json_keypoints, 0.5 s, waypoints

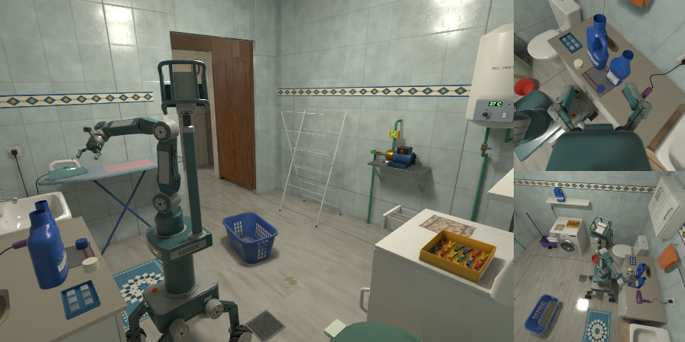R 320 -139 1261, 59 60 -55, 76 -64 12, 70. Base. Camera 516 1332 1553, -61 -74 -29, -76 65 -2
{"arm": {"points": [249.7, -210.4, 1326.2, 286.1, -110.2, 1255.2, 354.4, -167.6, 1266.0]}, "base": [0.0, 0.0, 0.000]}

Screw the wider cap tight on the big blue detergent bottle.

{"arm": {"points": [289.4, -170.6, 1251.1, 285.5, -93.6, 1148.7, 370.5, -110.9, 1171.8]}, "base": [-0.1, 0.2, 0.000]}
